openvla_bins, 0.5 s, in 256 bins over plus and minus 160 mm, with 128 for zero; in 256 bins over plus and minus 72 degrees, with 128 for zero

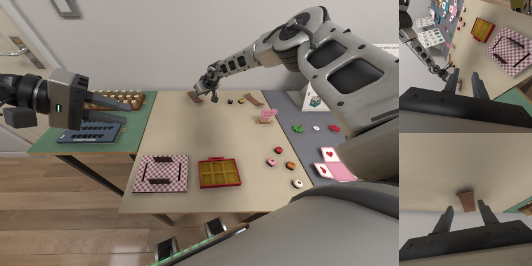R 6 -202 706, -30 17 94, -85 41 -34, 57. L -189 -47 328, 77 15 62, -54 67 50, 30. Base. Head -20 50. Camera 1266, 0 -64 -77

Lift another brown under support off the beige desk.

126 134 133 128 129 129 132 128 128 128 128 128 128 70 128 128 128 128 128
